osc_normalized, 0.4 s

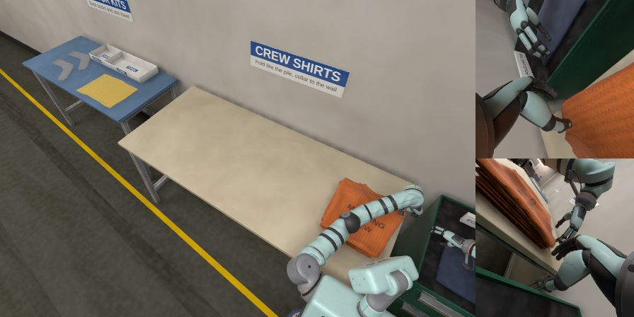R 651 -196 100, 26 30 -92, 30 88 37, 50, tips 12 8 104, 17 71 105, 3 70 105. L 697 -43 118, 27 32 -91, -25 93 25, 51, tips 13 -9 104, 18 -72 105, 3 -73 105. Base. Camera -272 210 1317, 50 39 -77, 58 -81 -3

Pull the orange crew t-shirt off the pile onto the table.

[0.000, 0.000, 0.000, 0.000, 0.000, 0.000, -0.24, 0.000, 0.000, 0.000, 0.000, 0.000, 0.000, 0.000, 0.000, 0.000, 0.038, -0.021, -0.165, 0.110, -0.028, -0.014, -0.28, 0.000, 0.037, 0.000, 0.000, 0.000, 0.000, 0.000, 0.000, 0.000, 0.000, 0.000, 0.000]
